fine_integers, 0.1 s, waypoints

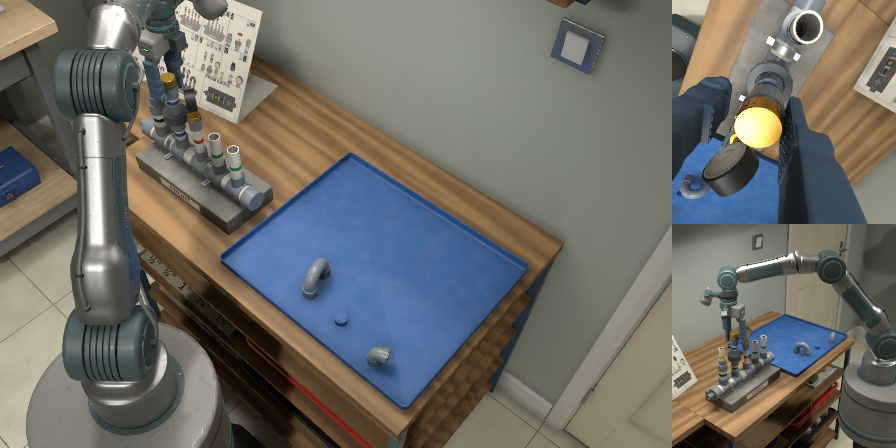R 519 408 273, 0 0 -100, 98 22 0, 46. Base. Camera -138 -607 1209, 48 40 -78, 65 -76 1
51914,40833,27295,19635,24494,46,4553,0,0,0

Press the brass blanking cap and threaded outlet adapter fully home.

52069,40794,27305,19609,24521,-43,4553,-12,74,-2
